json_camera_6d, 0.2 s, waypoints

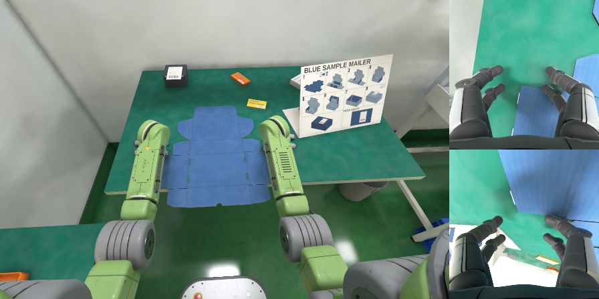R 230 -18 873, 32 16 93, -95 10 31, 69, tips 18 -43 147, 18 42 147, -18 43 146, -18 -43 146. L -302 5 856, -36 19 91, 93 2 36, 70, tips 18 43 147, 18 -43 146, -18 -43 146, -18 42 147. Base. Camera 723, 0 -60 -80
{"right": {"position": [0.230, -0.018, 0.873], "rotation": [0.044, 0.983, -0.179, -0.947, 0.098, 0.307], "gripper": 0.069, "thumb": [0.018, -0.043, 0.147], "index": [0.018, 0.042, 0.147], "middle": [-0.018, 0.043, 0.146], "ring": [-0.018, -0.043, 0.146]}, "left": {"position": [-0.302, 0.005, 0.856], "rotation": [-0.051, -0.981, 0.185, 0.932, 0.020, 0.363], "gripper": 0.070, "thumb": [0.018, 0.043, 0.147], "index": [0.018, -0.043, 0.146], "middle": [-0.018, -0.043, 0.146], "ring": [-0.018, 0.042, 0.147]}, "base": [0.000, 0.000, 0.000]}

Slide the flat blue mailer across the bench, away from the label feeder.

{"right": {"position": [0.232, 0.005, 0.860], "rotation": [0.056, 0.950, -0.306, -0.945, 0.150, 0.292], "gripper": 0.070, "thumb": [0.018, -0.043, 0.147], "index": [0.018, 0.043, 0.146], "middle": [-0.018, 0.043, 0.146], "ring": [-0.018, -0.043, 0.146]}, "left": {"position": [-0.301, 0.030, 0.843], "rotation": [-0.051, -0.949, 0.312, 0.932, 0.068, 0.357], "gripper": 0.070, "thumb": [0.018, 0.043, 0.147], "index": [0.018, -0.043, 0.147], "middle": [-0.018, -0.043, 0.147], "ring": [-0.018, 0.044, 0.147]}, "base": [0.000, 0.000, 0.000]}
